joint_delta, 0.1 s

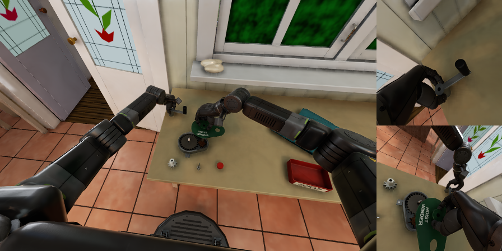R joints 66 25 -79 82 75 -50 -14, 513 -9 128, 0 0 -100, 42 91 0, 17, tips 16 25 124, 16 68 125, 6 45 63, -10 42 56, -22 42 51. L joints 56 14 -49 39 40 -44 9, 675 184 40, -1 0 -100, -98 17 1, 23, tips 16 -27 124, 25 -65 125, 5 -66 125, -10 -43 56, -22 -42 51. Torso joints 335. Base. Head 7 51. Camera 76 9 680, 61 8 -79, 12 -99 0

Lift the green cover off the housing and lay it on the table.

R482531526438568503374485t504539483i506462481m500499501r500500500l500500500 L500499500498500502500485t503470489i498512496m501516493r500500500l501500501 B500500500 E500500
